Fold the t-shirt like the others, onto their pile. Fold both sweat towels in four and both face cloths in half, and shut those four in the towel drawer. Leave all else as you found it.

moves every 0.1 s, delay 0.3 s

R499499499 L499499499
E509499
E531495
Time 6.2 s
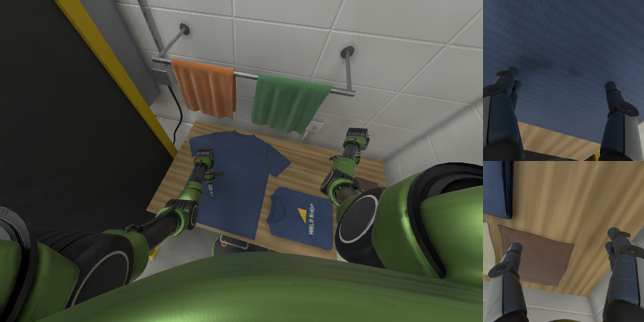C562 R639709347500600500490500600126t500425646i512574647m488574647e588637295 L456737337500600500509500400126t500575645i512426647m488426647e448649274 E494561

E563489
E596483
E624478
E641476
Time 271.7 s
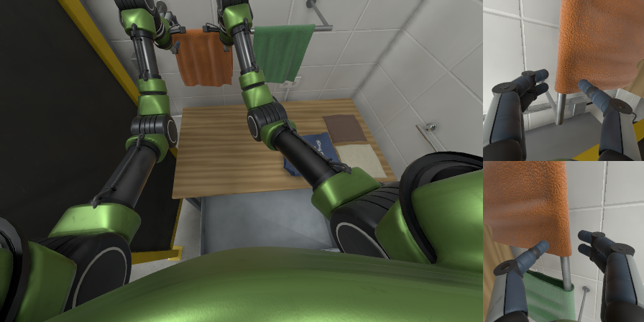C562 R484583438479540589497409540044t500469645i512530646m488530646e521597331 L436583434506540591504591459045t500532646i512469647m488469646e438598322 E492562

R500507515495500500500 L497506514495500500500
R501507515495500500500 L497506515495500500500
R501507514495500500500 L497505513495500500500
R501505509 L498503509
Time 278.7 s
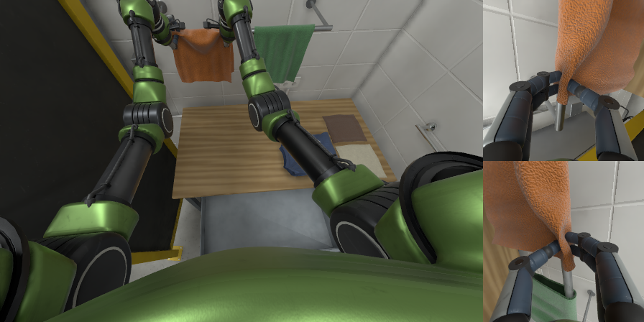C562 R484585442479548585496413548005t500490643i512510645m488514646e522589334 L435585438507548587503588452004t500511643i512490645m488489645e437589325 E492562

R501499496t500505498 Li500505499
Ri500495498m500493498 L501498496
R501498496 Lm500504499
L501498496t500496499
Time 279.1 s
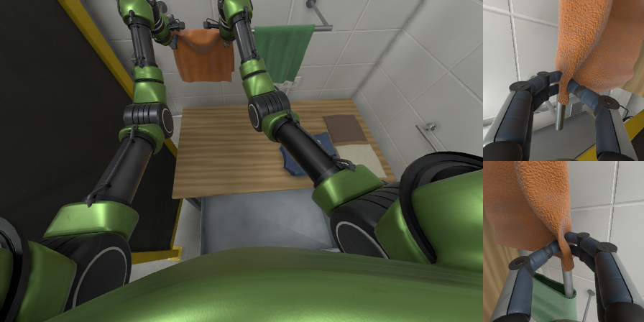C562 R484585442479548585496413548004t500490643i512510646m488513646e522589334 L435585438507548587504587452003t500511643i512490645m488490645e437589325 E492562

R501498497t500505498 Lm500504499
R501498497 L501498496i500505498
R501498496 Lm500505499
L501498496t500495499
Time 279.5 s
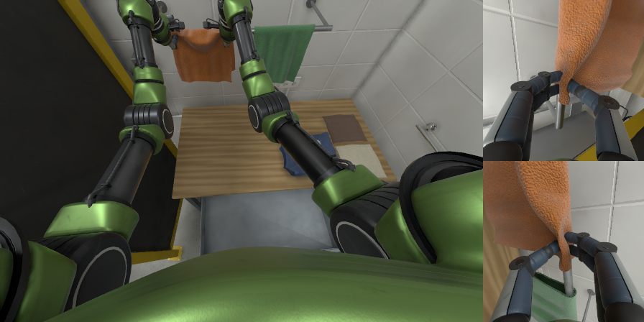C562 R484585441479548585496413548003t500490643i512510646m488511646e522589334 L435584437507548587504587452003t500511643i512491646m488491645e437590324 E492562

R501498496
Li500506498
Lt500494498m500505498
R501499498 Li500507498
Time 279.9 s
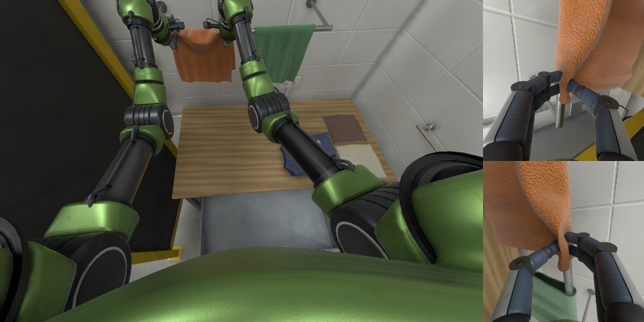C562 R484585440479548585497413549003t500490643i512510646m488511646e522590333 L435584436507548587504587452002t500511644i512491646m488492646e437590324 E492562

Lm500506498
hold
hold
R502494495505500500500t500507497i500493497m500494497 L500494495505500501500t500492497i500508497m500507497
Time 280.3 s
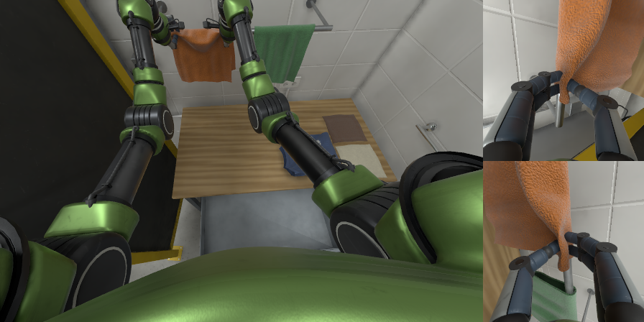C562 R484585440479548585497413548003t500490643i512510646m488511646e522590333 L435584436507548587504587452002t500510644i512491646m488492646e437591324 E492562

R503490492509501500500t500511495i500490496m500491496 L499490491509499501500t500488495i500511495m500510496
R504486489513501500500 L499487489513499502500t500488494m500511495
R505484488515502500500t500511495 L498485488515498502500t500488494i500512495
R505484487515502501500 L499484488515498502500
R505484487515502501500 L499485488515498501500
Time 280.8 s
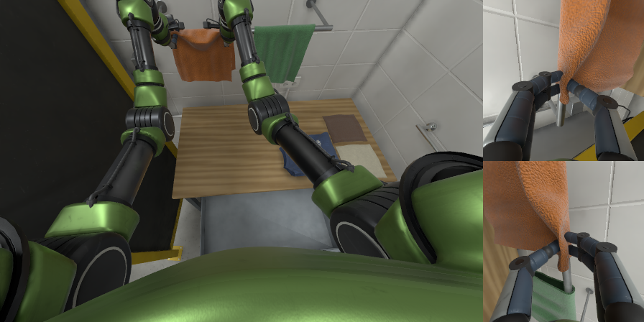C562 R485583439479544588497410544002t500491643i512509645m488510645e521594332 L435582435506543590503590456001t500510644i512492646m488492646e437595322 E492562

R505484488516501501500m500491496 L499485488515499501500
R505484489515501500500 L499486489515499501500
R503488492511501500500 L499489492511499501500
hold
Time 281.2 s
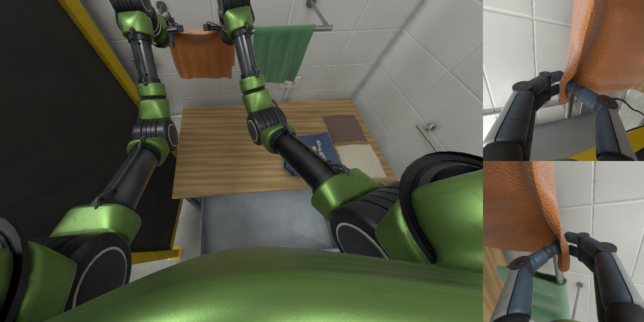C562 R486578436481529594498404529002t500491643i512509646m488510645e521603328 L434577432504529596502596471000t500509643i512492646m488492646e438604319 E492562

hold
R501499498
R501499498501500500500
hold
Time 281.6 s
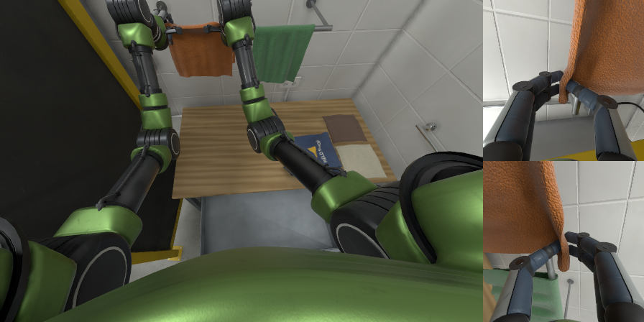C562 R487574434482519597498402519002t500491643i512510646m488510645e521606326 L434574430503518598502598482000t500509643i512492646m488492646e438607317 E492562

R501499498
hold
hold
hold
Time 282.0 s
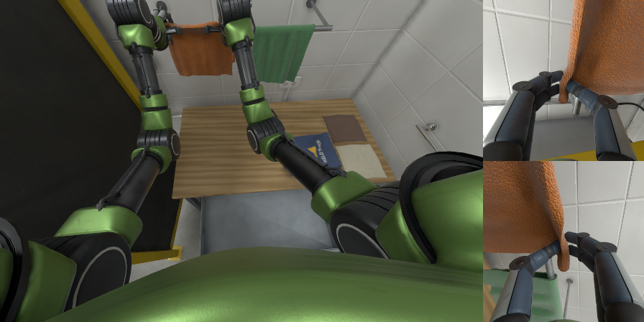C562 R487574434482518597498402518002t500491643i512510646m488510645e521607326 L434574430503518598502598482000t500509643i512492646m488492646e438608317 E492562

L501499498
hold
hold
B494500499
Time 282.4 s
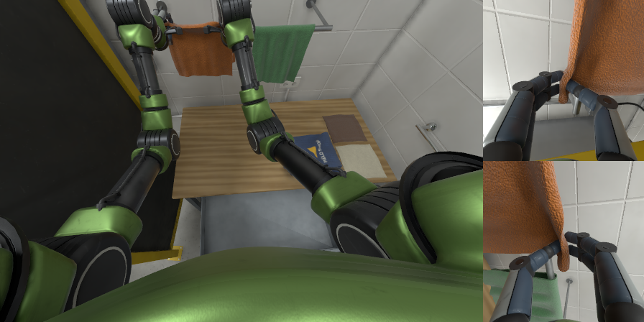C562 R487574434482517597498402517002t500491643i512510646m488510645e521607326 L434574430503518598502598482000t500509643i512492646m488492646e438608317 E492562

B483501497
B469502495
B456503494
B446504493
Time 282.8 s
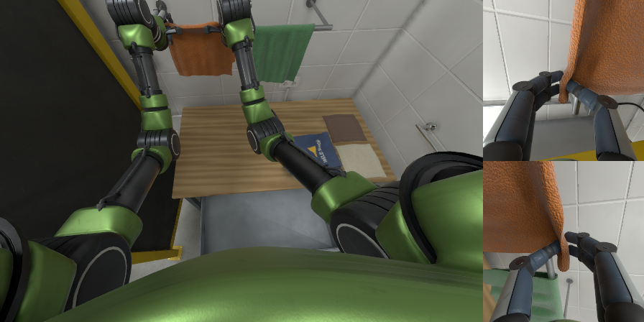C563 R487575434482518597498402518002t500491643i512510646m488510645e522607323 L434575429503518598502598482000t500509643i512492646m488492646e438608314 E492562

B440504492
B439504491
B441504491
B446504492
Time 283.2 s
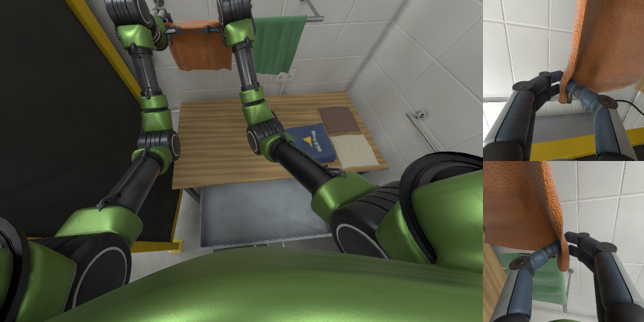C563 R487574433482517597498402517002t500491643i512510646m488510645e521607327 L434574428503518598501598482000t500509643i512492646m488492646e437608318 E492562

B455503493
B467502495
L500500501 B481501497
hold
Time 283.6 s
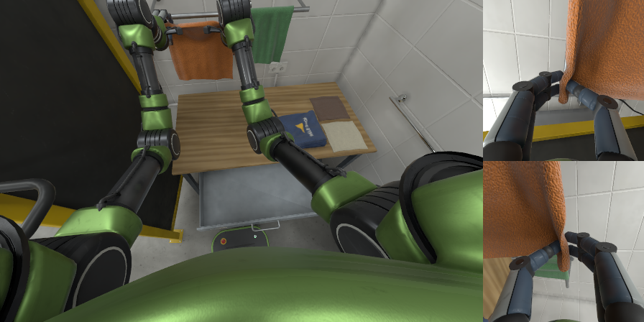C562 R486574435482517597498402517002t500491643i512510646m488510645e521607330 L433574431503517598501598482000t500509643i512492646m488492646e437608321 E492562

hold
hold
hold
hold
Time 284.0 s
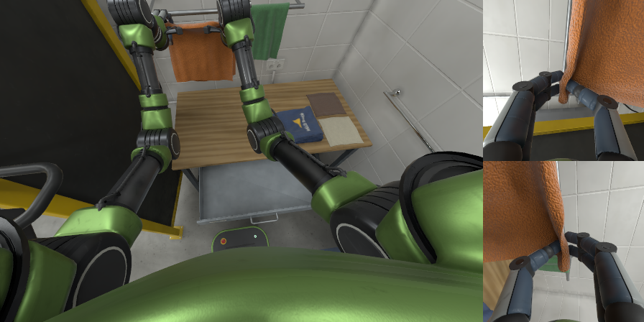C562 R486574436482517597498401517002t500491643i512510646m488510645e521607328 L433574431503517598502598483000t500509643i512492646m488492646e437608319 E492562

hold
hold
hold
hold
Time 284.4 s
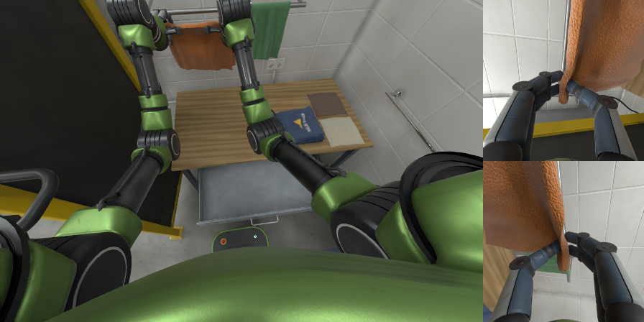C562 R487574434482517597498402517002t500491643i512510646m488510645e521607325 L434574429503518598502598482000t500509643i512492646m488492646e438608316 E492562

hold
hold
hold
hold
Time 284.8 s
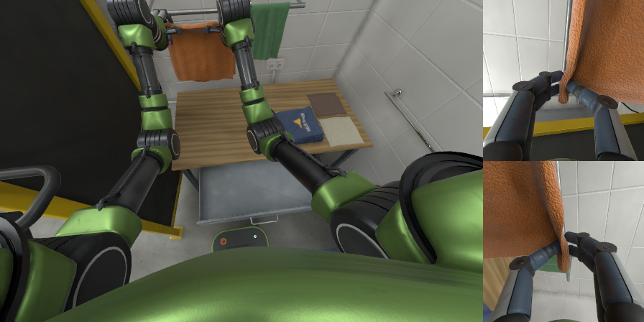C562 R486574434482518597498402517002t500491643i512510646m488510645e521607326 L433574430503518598502598482000t500509643i512492646m488492646e438608317 E492562

hold
hold
hold
hold
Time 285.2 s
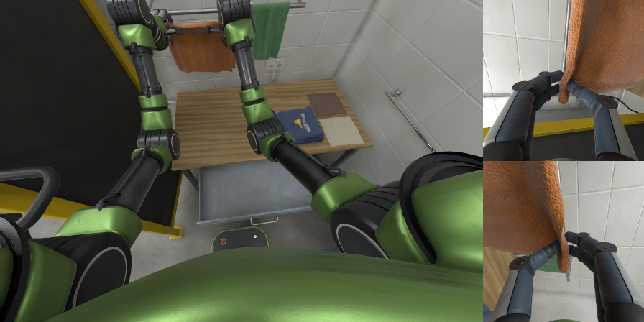C562 R487574434482517597498402517002t500491643i512510646m488510645e521607326 L434574430503518598502598482000t500509643i512492646m488492646e438608317 E492562

hold
hold
hold
hold
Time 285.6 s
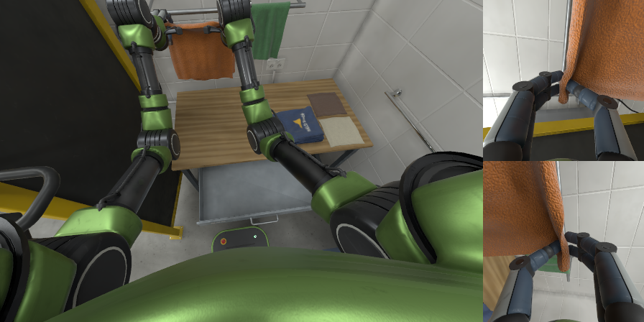C562 R487574434482517597498402517002t500491643i512510646m488510645e521607326 L434574430503518598502598482000t500509643i512492646m488492646e438608317 E492562

hold
R504515489500499500500 L504515487500499500500
R506531479 L506531475
R508544469500498500500 L509545464500498500500
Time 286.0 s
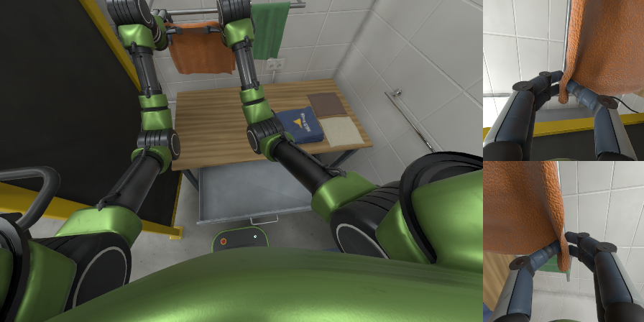C562 R487574434482517597498402517002t500491643i512510646m488510645e521607326 L434574430503518598502598482000t500509643i512492646m488492646e438608317 E492562

R509548464 L510548459501498500500
R510549462501497501500 L511549457501497500500
R510550461 L511549457
R510549461500497500500 L510549457500497500500
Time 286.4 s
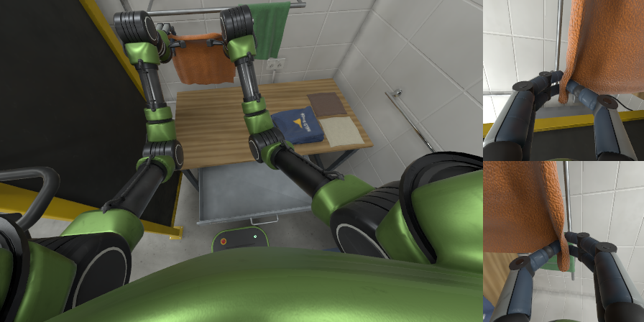C562 R488585427480517596498402517002t500491643i512510646m488510645e524618319 L435586421501518598502598482000t500509643i512492646m488492646e440620309 E492562

R510548460 L510548457
R510547459499498500500 L510547456499498500500
R510547457498499500500 L511546455498499500500
R511545455497500500500 L511545453497500500500
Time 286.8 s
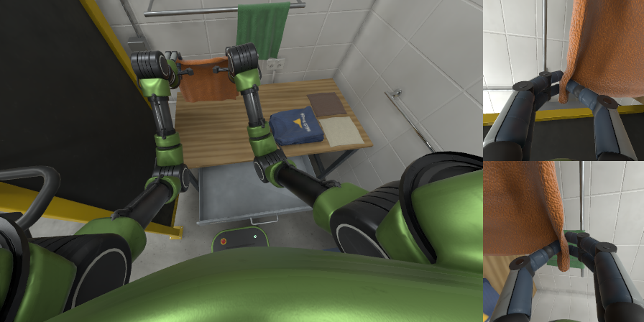C562 R491599417478517596498401517002t500491643i512510646m488510645e528630310 L438599410499517599502599483000t500509643i512492646m488492646e441631299 E492562

R511545454 L510545452497500500500
R511544453497500499500 L510544452497500500500
R511544452497500499500 L511544452497500500500
R511543451497500499500 L511543452497500500500
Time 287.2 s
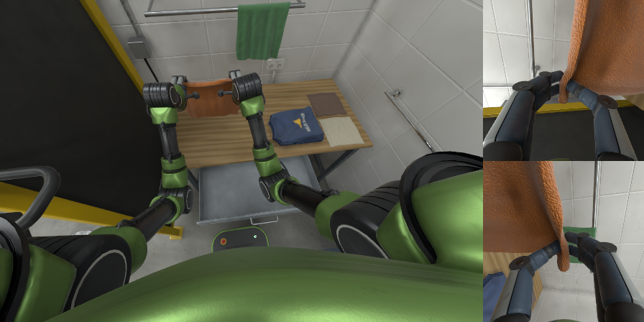C562 R494616402477519595498402519002t500491643i512510646m488510645e535644293 L441616395498520598503598481000t500509643i512492646m488492646e444645279 E492562

R511543451497500500500 L511543451497500499500
R511543451497500500500 L511543451497500499500
R511544450496500500500 L511544451497500499500
R511544451 L511544452496500500500
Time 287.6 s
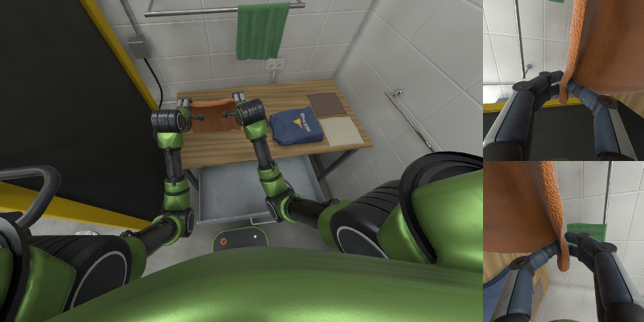C562 R497628389477522595497403522002t500491643i512510646m488510645e539650281 L444628382498522597503597478000t500509643i512492646m488492646e445651266 E492562

R511544451496500499500 L510544452496500500500
R511544452495500499500 L510544452495500500500
R511544452494500499500 L511544452494500499500
R511544453493500499500 L511544452493500499500
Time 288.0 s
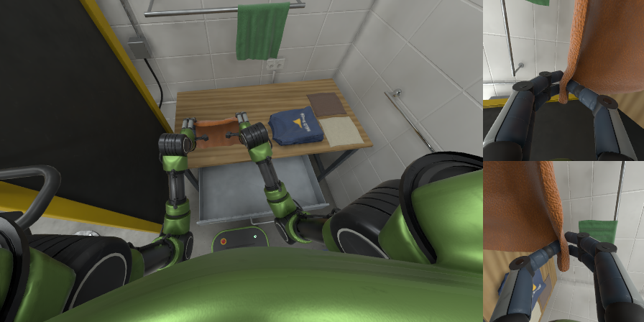C562 R501644373477526594497404526002t500491643i512510646m488510645e549656260 L448644366498526596503596474000t500509643i512492646m488492646e445656242 E492562

R511544453492500499500 L511543453492500499500
R511544453492500499500 L511544453492500499500
R511545453492500499500 L510544453492500499500
R510545453492500499500 L510545453492500499500t500488495
